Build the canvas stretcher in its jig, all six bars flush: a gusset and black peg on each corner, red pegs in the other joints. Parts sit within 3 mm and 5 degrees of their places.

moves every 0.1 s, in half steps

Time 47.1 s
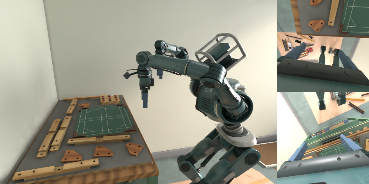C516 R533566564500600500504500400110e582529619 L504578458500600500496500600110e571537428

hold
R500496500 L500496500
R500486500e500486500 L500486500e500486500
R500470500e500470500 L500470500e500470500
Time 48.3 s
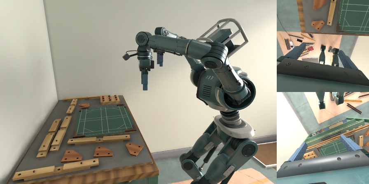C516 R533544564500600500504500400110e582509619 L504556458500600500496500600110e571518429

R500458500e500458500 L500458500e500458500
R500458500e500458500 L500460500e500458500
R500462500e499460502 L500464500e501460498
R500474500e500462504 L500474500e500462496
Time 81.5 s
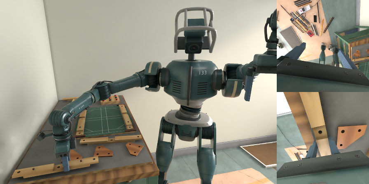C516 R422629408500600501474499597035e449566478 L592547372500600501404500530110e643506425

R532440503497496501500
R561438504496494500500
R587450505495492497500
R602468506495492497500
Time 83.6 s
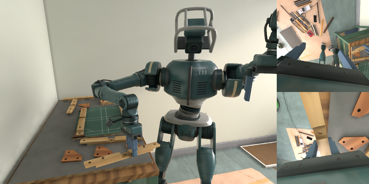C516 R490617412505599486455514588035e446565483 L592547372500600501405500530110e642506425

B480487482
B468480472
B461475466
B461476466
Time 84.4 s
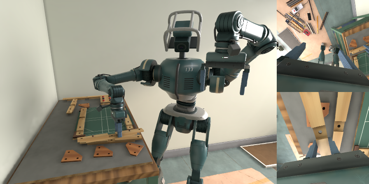C516 R471617449503599486467515593035e438565525 L567547396500600500409500542110e625506442

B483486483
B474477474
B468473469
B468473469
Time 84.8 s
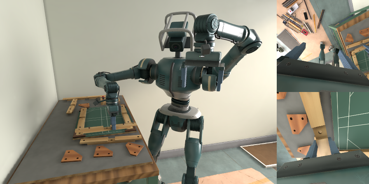C516 R462617469502599485473514595035e434565546 L554546409500600500412500548110e615506451

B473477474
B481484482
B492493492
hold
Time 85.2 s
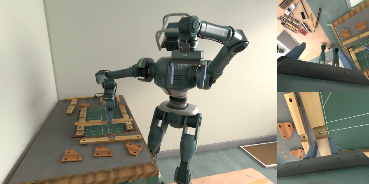C516 R456617486501599485479515597035e432565565 L544546421500600500415500553110e607506459

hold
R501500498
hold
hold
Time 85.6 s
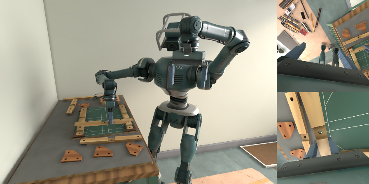C516 R456617485501599485478514597035e432565564 L544546420500600500415500553110e607506459

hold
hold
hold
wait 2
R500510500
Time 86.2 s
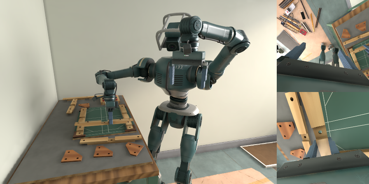C516 R456617485501599485478514597035e432565564 L544547420500600500415500553110e607506459

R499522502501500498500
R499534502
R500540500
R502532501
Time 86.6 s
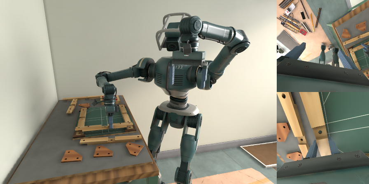C516 R456625485502599486479514597035e432568564 L544547420500600500415500553110e607506459

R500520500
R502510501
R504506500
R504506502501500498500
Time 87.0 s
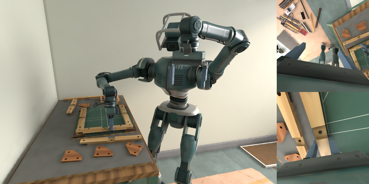C516 R457627485502599486479514597035e432569564 L544547420500600500415500553110e607506459

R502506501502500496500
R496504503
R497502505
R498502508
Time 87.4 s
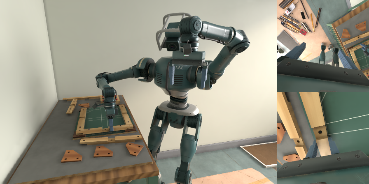C516 R456628486503599487479514597035e432570565 L544547420500600500415500553110e607506459

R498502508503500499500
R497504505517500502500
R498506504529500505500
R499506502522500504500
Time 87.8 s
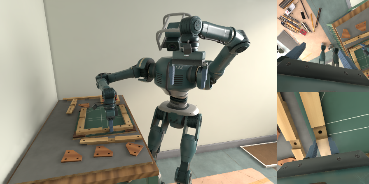C516 R456629487501600500478501598035e433570560 L544547420500600500415500553110e607506459

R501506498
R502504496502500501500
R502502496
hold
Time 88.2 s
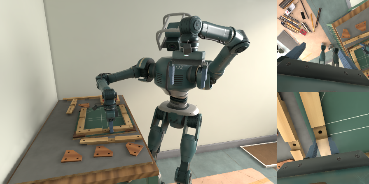C516 R456629486501600502478499598035e434570557 L544546420500600500415500553110e607506459

R501502498
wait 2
R500502500500500500517
hold
R500502500
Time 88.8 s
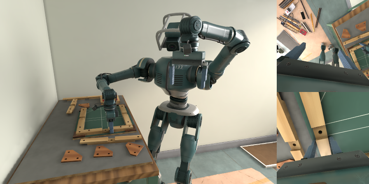C516 R456630486501600501478499598048e434570557 L544547420500600500415500553110e607506459

hold
R500490500
R500474500
R499460488
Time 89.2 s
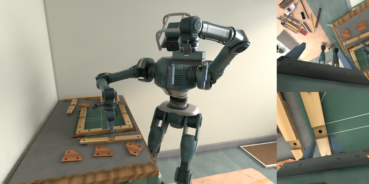C516 R456628486501600502478499598052e434569557 L544547420500600500415500553110e607506459

R496456469500504500500
R492460445500508500500
R488472422500510500500
R488486418499510502500
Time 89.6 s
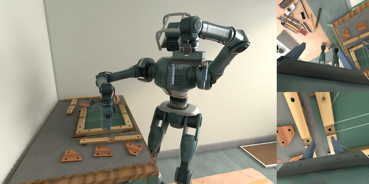C516 R454619475501600501483499599052e437566547 L544547420500600500415500553110e607506459

R489498428499510502500
R493502447
R495502470500504500500
R497502487
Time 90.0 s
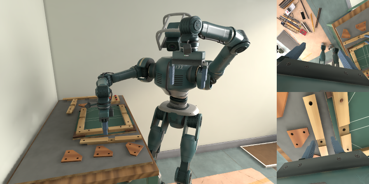C516 R453619463500600502488498599052e443565537 L544547420500600500415500553110e607506459

hold
hold
hold
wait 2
R513498500
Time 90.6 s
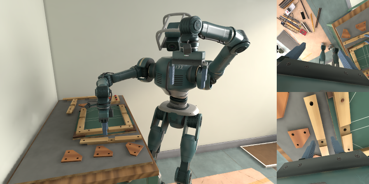C516 R453619463500600502489498599052e443565537 L544547420500600500415500553110e607506459

R528498498
R546498498497500501500
R557498497
R555500498
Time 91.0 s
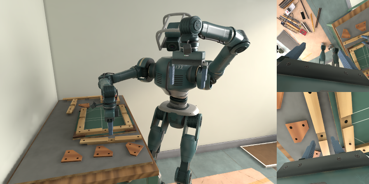C516 R462619463500600500489500599052e444566535 L544547420500600500415500553110e607506459

R543502499
R527504500
R513502500
hold
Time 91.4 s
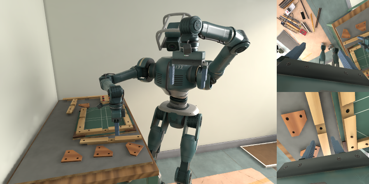C516 R468619462500600500489500599052e445566534 L544547420500600500415500553110e607506459

hold
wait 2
R500500500500502500500
hold
hold
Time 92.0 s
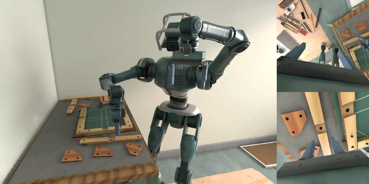C516 R468619462500600500490500599052e445566534 L544547420500600500415500553110e607506459

hold
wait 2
R500522500
R501542498
R501548498
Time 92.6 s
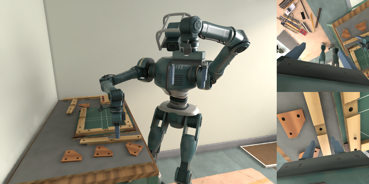C516 R469625462500600501490499599052e446568534 L544547420500600500415500553110e607506459

R500540500
R500532500
R500524500
R500514500
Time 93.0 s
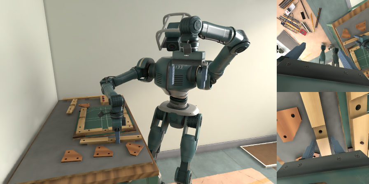C516 R468631462500600500490500599052e447572534 L544547420500600500415500553110e607506459

hold
hold
hold
R500500500501500498460
R500500500501500498460
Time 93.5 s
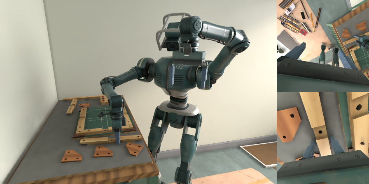C516 R468632462501600501490499599046e447572534 L544547420500600500415500553110e607506459

R500500500500500500460
R500500500500500500460
R500500500500500500490
R500500500500500500490
R500490500500500500490
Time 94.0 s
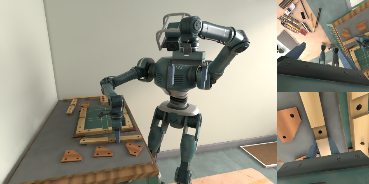C516 R468632462500600501490499599035e447572534 L544547420500600500415500553110e607506459

R500470500
R496450512
R488438532502498501500
R478440561504496502500
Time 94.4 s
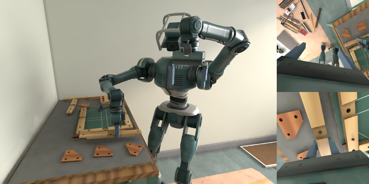C516 R467622465500600501489499599035e444568536 L544547420500600501415500553110e607506459

R470452586505496503500
R467468602507496504500e455478580
R464480607508496502500e459484591
R465490610508494502500e465490597
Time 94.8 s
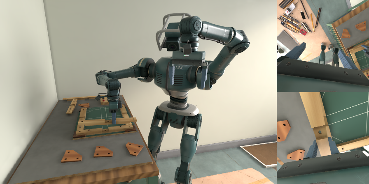C516 R462615483498600504486496599035e434563553 L544547420500600501415500553110e607506459

R465498610508494502500e472494600
R465502610508496502500e479492599
R463504609506496501500e487490606
R464510607505494503500
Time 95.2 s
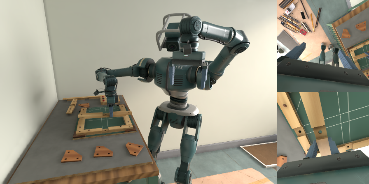C516 R453614509497600509483491598035e430562575 L544547420500600501415500553110e607506459

R463520609507494504500
R469526598508496502500
R474524579506498501500
R482520554504498502500
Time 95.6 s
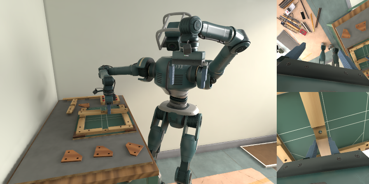C516 R447618529495599513480486597035e432560596 L544547420500600501415500553110e607505459

R492514530
R496506512
hold
hold
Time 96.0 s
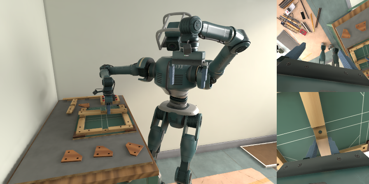C516 R445620535494599514479485597035e432560600 L544547420500600500415500553110e607505459

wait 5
R501500498
hold
hold
hold
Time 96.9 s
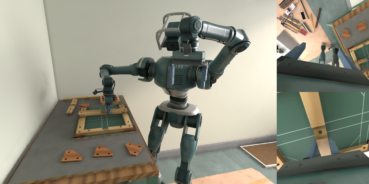C516 R445620534494599514479485597035e432560600 L544547420500600500415500553110e607505459

R500512500
R500522500501500498500
R500522500
R500514500
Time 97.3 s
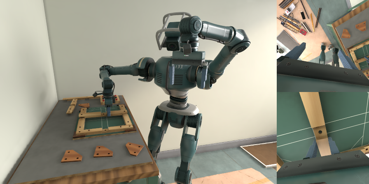C516 R445624534495599514479485597035e432561599 L544547420500600500415500553110e607505459

R503508499
R503506499
R502510501501500498500
R500512500502500496500
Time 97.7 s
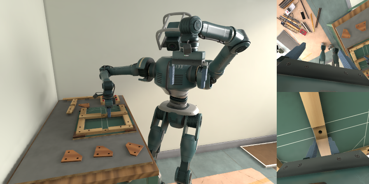C516 R445626534496599514479485597035e432561599 L544547420500600500415500553110e607505459

R500510496502500496500
R502504492
R502502492
R501502494496500498500
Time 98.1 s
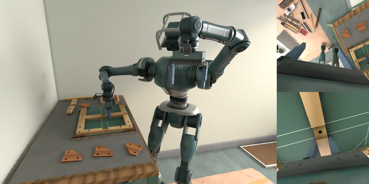C516 R445628533497599515478484596035e432562597 L544547420500600500415500553110e607505459

R501504494484500496500
R501506494471500495500
R499506497478500496500
R500504500490500497500
